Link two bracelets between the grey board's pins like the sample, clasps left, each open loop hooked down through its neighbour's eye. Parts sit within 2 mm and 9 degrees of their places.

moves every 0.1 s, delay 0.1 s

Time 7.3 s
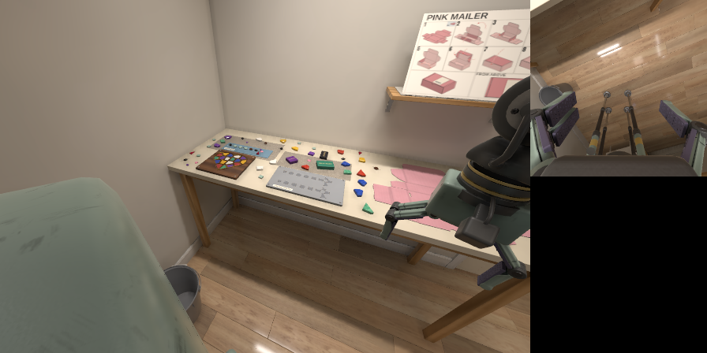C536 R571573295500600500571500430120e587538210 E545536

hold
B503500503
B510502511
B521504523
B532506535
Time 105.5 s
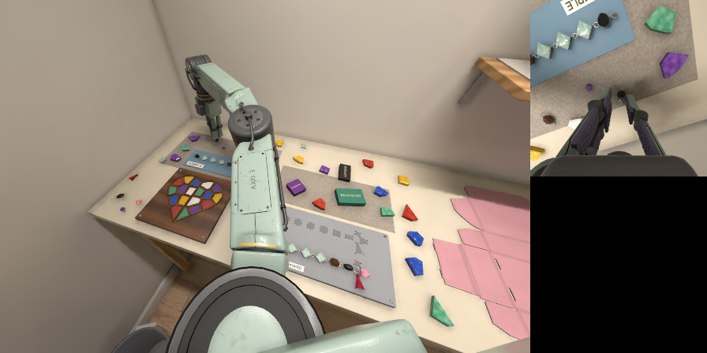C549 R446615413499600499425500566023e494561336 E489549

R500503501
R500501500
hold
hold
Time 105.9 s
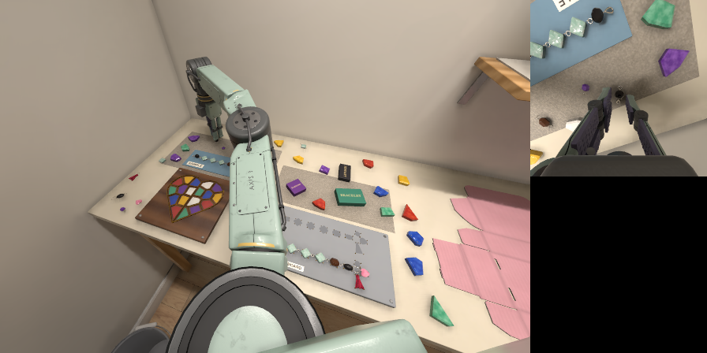C549 R446616414499600500425500567023e492562336 E489549

hold
R499502500500503499500
R499505500500506499500
R499508500500507500500
R500510500500506500500
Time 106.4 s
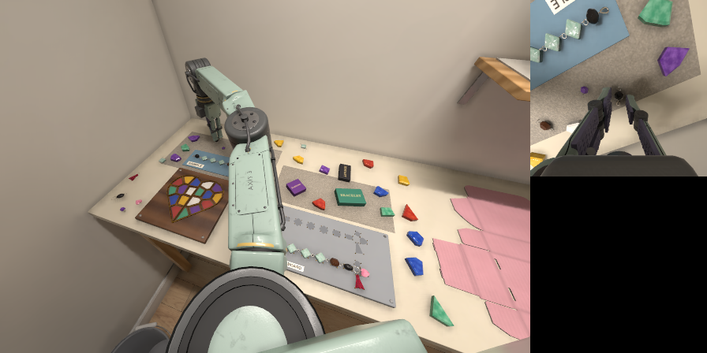C549 R446618414500600500429500570023e492563336 E489549

R499510500500504500500
R499509501
R500506501500501500500
R500503500
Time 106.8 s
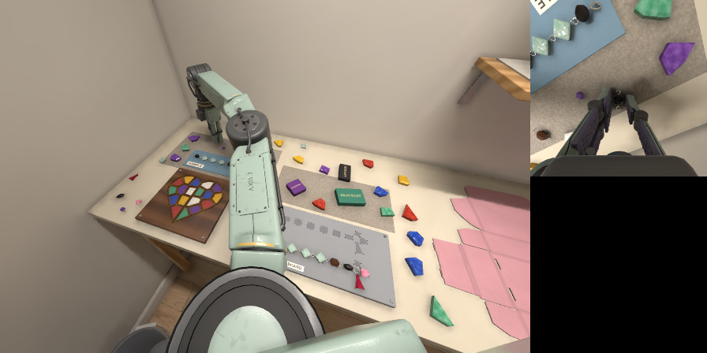C549 R446622414500600500433500574023e492564336 E489549

hold
hold
R501500500
hold
R500500500500500500488
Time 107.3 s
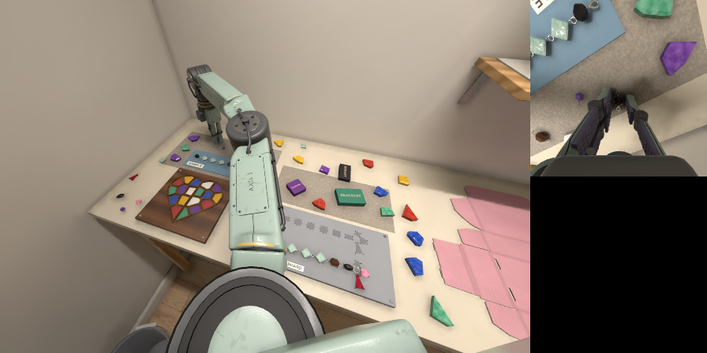C549 R446622414500600500433500574023e492565336 E489549

hold
hold
hold
hold
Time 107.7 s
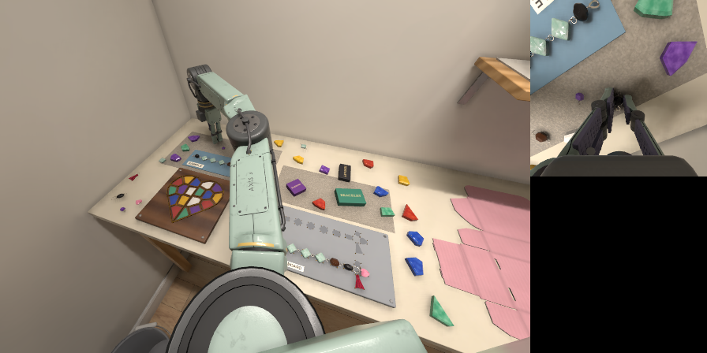C549 R446622414500600500433500574015e492565336 E489549

hold
R500499500
R500496500
R500491500
R501485499
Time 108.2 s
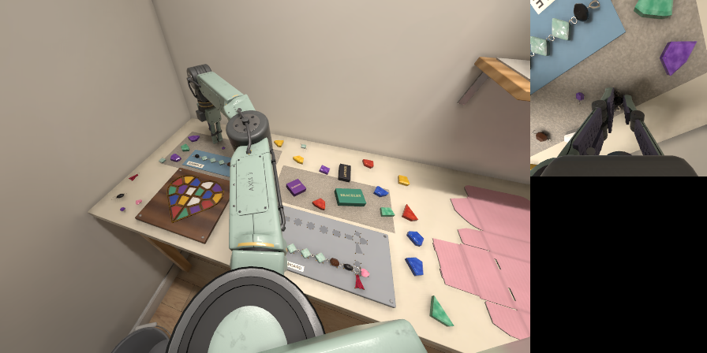C549 R446621414500600500433500574015e492565336 E489549

R502482497500498500500
R508481490500493500500
R514484481500488500500
R523489469500481500500
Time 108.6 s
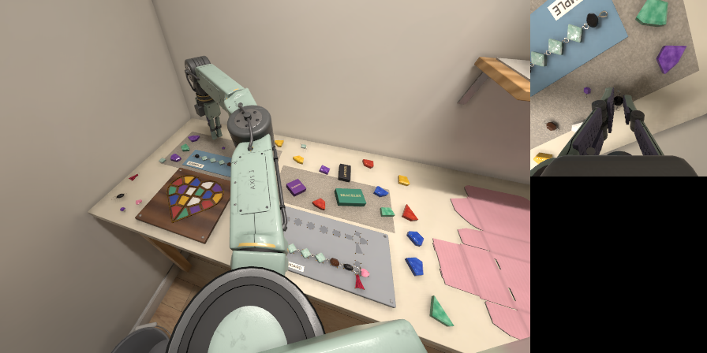C549 R447615412500600500430500571015e495561336 E489549

R530494459499475500500
R535499452499471500500
R535500450499470500500
R537501448498468500500
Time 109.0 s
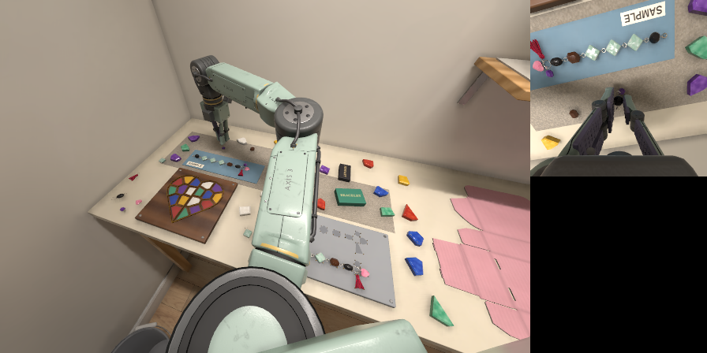C549 R458612397500600502411500546015e521555332 E489549

R537500449498468500500e556501473
R537500449498468500500e552503471
R536501450499469500500e547503469
R536501450499469500500e546504465
